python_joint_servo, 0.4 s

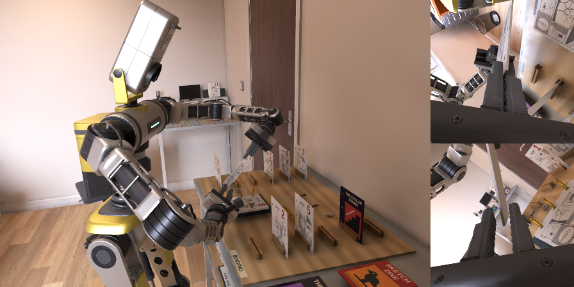R joints 62 36 -116 105 -127 -40 -138, 327 57 148, 11 98 17, 74 3 -67, 18. L joints 77 53 -80 85 -44 96 -39, 391 188 226, -50 -63 -59, 74 4 -67, 1. Torso joints 464. Base. Camera 470 -940 604, -17 95 -27, 99 16 -5
right.servo_j([1.083, 0.637, -2.017, 1.832, -2.210, -0.707, -2.415])
right.gripper.move(0.018)
left.servo_j([1.344, 0.933, -1.392, 1.486, -0.776, 1.670, -0.682])
left.gripper.move(0.001)
torso.move(0.464)
base.move(0.000, 0.000, 0.000)

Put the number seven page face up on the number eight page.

right.servo_j([1.084, 0.638, -2.018, 1.832, -2.210, -0.707, -2.415])
right.gripper.move(0.000)
left.servo_j([1.344, 0.934, -1.392, 1.487, -0.777, 1.668, -0.682])
left.gripper.move(0.026)
